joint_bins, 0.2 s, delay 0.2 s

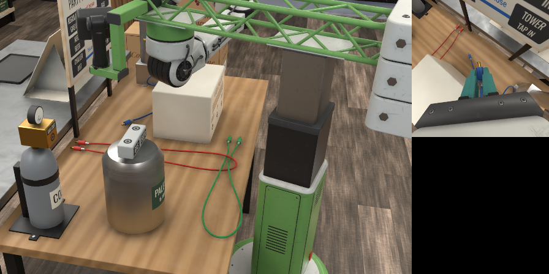R joints 107 101 -79 98 135 -85 109, 635 -384 318, 29 49 -82, 89 -44 5, 15. Torso joints 378. Base. Camera -383 1260 1016, 36 -78 -52, -90 -44 3

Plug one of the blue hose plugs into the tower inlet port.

129 120 117 122 112 149 132 0 128 128 128 128
